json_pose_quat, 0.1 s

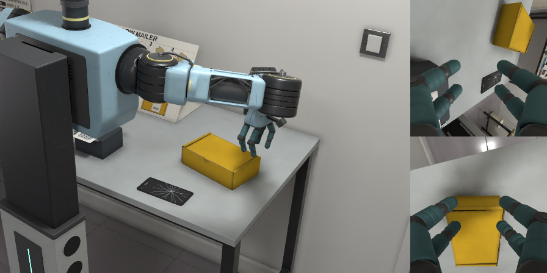R 451 -303 151, 0 0 -100, -99 12 0, 50, tips 19 -33 131, 19 33 131, -19 33 131, -19 -33 131. L 389 169 137, 15 -72 -68, 13 -67 73, 44, tips 19 30 131, 19 -30 131, -19 -30 131, -19 30 131. Base. Camera -812 -961 986, 72 48 -50, 58 -82 5
{"right": {"position": [0.451, -0.303, 0.151], "rotation": [0.001, -0.663, 0.748, 0.001], "gripper": 0.050, "thumb": [0.019, -0.033, 0.131], "index": [0.019, 0.033, 0.131], "middle": [-0.019, 0.033, 0.131], "ring": [-0.019, -0.033, 0.131]}, "left": {"position": [0.389, 0.169, 0.137], "rotation": [0.398, 0.911, 0.092, 0.044], "gripper": 0.044, "thumb": [0.019, 0.030, 0.131], "index": [0.019, -0.030, 0.131], "middle": [-0.019, -0.030, 0.131], "ring": [-0.019, 0.030, 0.131]}, "base": [0.000, 0.000, 0.000]}

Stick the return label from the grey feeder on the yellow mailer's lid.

{"right": {"position": [0.450, -0.303, 0.152], "gripper": 0.049, "thumb": [0.019, -0.031, 0.131], "index": [0.019, 0.031, 0.131], "middle": [-0.019, 0.030, 0.131], "ring": [-0.019, -0.031, 0.131]}, "left": {"position": [0.380, 0.175, 0.137], "rotation": [0.404, 0.909, 0.096, 0.047], "gripper": 0.042, "thumb": [0.019, 0.027, 0.131], "index": [0.019, -0.027, 0.131], "middle": [-0.019, -0.027, 0.131], "ring": [-0.019, 0.027, 0.131]}}
